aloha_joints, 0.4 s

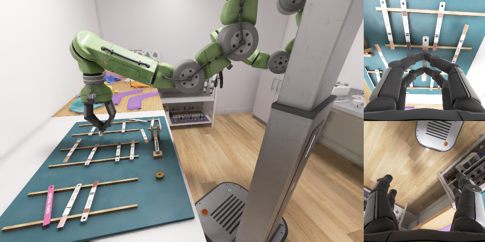R joints -26 -47 75 86 116 153 36, 333 -71 136, 0 0 -100, -28 96 0, 126, tips 18 -74 147, 18 74 147, -18 74 147, -18 -74 147. L joints 53 -7 49 68 124 142 -45, 337 532 94, 1 1 -100, 45 89 1, 0, tips 19 6 145, 18 -7 145, -18 -7 146, -18 8 146. Torso joints 752. Base. Camera -244 660 370, 68 -59 -44, -65 -76 2
[0.918, -0.123, 0.864, 1.192, 2.172, 2.481, -0.788, 0.00, 0.019, 0.006, 0.145, 0.018, -0.007, 0.145, -0.018, -0.007, 0.146, -0.018, 0.008, 0.146, -0.462, -0.819, 1.317, 1.503, 2.019, 2.673, 0.625, 1.00, 0.018, -0.074, 0.147, 0.018, 0.074, 0.147, -0.018, 0.074, 0.147, -0.018, -0.074, 0.147, 0.752, 0.000, 0.000, 0.000]

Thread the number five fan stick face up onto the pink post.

[0.964, -0.552, 1.077, 1.451, 2.067, 2.609, -0.939, 0.00, 0.019, -0.003, 0.141, 0.018, 0.007, 0.139, -0.018, 0.008, 0.138, -0.018, -0.009, 0.138, -0.462, -0.818, 1.315, 1.504, 2.020, 2.672, 0.626, 1.00, 0.018, -0.074, 0.147, 0.018, 0.074, 0.147, -0.018, 0.074, 0.147, -0.018, -0.074, 0.147, 0.752, 0.000, 0.000, 0.000]
